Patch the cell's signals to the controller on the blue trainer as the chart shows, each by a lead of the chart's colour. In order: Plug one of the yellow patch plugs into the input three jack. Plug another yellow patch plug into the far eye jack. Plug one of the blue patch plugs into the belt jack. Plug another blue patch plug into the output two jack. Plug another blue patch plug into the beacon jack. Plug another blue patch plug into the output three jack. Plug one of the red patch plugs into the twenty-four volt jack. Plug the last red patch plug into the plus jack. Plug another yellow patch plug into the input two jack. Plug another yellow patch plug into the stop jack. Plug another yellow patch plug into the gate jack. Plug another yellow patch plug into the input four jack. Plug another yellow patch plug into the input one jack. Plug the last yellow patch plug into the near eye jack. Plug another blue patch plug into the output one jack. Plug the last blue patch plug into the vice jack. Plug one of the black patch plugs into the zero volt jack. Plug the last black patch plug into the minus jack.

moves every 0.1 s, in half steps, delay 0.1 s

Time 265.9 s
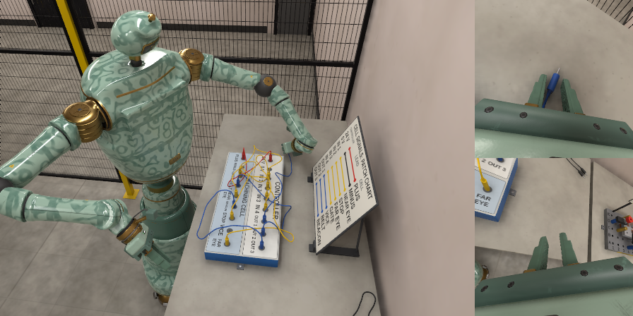C541 R445708376565570471517449416021e339650395 L551752551478570568595500531027e523670557

hold
L500504500500500500473
hold
hold
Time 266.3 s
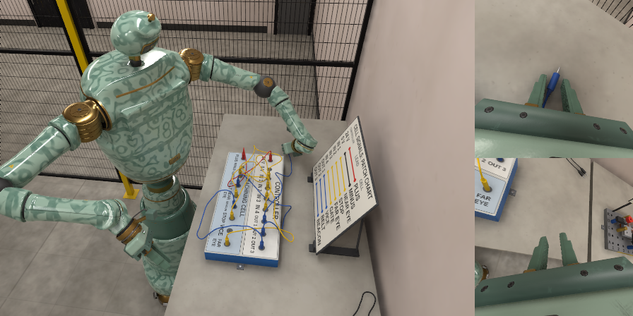C541 R445708376565570471517449416021e339650395 L551752551478570568595501531012e523671556

hold
hold
hold
hold
L500470503
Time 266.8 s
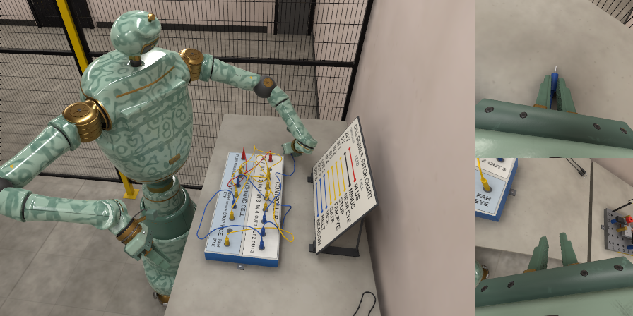C541 R445708376565570471517449416021e339650395 L551752551477570568595501531012e523671556

L500434503
L498402501
L496386501
L496380501
